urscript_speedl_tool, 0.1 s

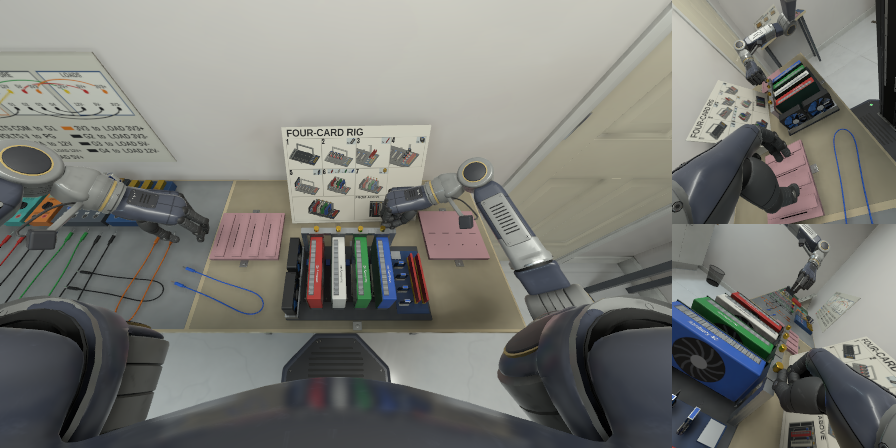R 141 525 335, -26 97 0, -97 -26 1, 0, tips 32 66 102, 20 42 63, 5 40 64, -10 37 59, -22 37 55. L -332 438 245, 0 100 0, -98 0 -18, 39, tips 15 -20 124, 23 -73 125, 7 -74 125, -10 -40 66, -21 -39 59. Base. Head 0 57. Camera 646, 0 84 54, 100 0 0

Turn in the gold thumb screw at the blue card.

speedl(in_tool([-0.040, 0.091, 0.022, 0.00, 0.00, 0.00]), a=5) # right
rq_move(255) # right
set_thumb([0.000, 0.000, 0.000]) # right
set_index([0.000, 0.000, 0.000]) # right
set_middle([0.000, 0.000, 0.000]) # right
set_ring([0.000, 0.000, 0.000]) # right
set_little([0.000, 0.000, 0.000]) # right
speedl(in_tool([0.005, -0.003, -0.003, 0.00, 0.00, 0.00]), a=5) # left
rq_move(152) # left
set_thumb([0.000, 0.000, 0.000]) # left
set_index([0.000, 0.000, 0.000]) # left
set_middle([0.000, 0.000, 0.000]) # left
set_ring([0.000, 0.000, 0.000]) # left
set_little([0.000, 0.000, 0.000]) # left
set_base([0.000, 0.000, 0.00])
set_head([0.00, 0.00])
